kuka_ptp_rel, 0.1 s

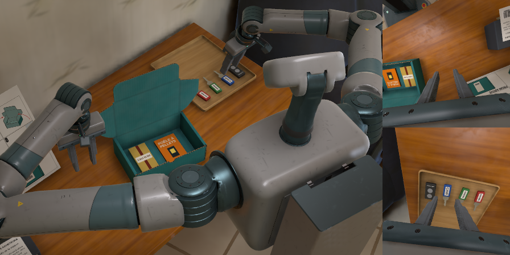R joints 78 49 -89 101 -108 72 -141, 670 -273 78, 25 7 -97, -27 96 1, 49. L joints 79 71 -74 131 90 -96 60, 441 362 183, 0 0 -100, 0 100 0, 40. Torso joints 697. Base. Camera -455 596 1420, 54 -35 -77, -49 -87 5

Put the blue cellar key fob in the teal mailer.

R: PTP_REL {A1 -1.21, A2 -0.57, A3 -0.61, A4 -1.01, A5 -0.88, A6 -0.96, A7 -0.62}
R: GRIP(43.0)
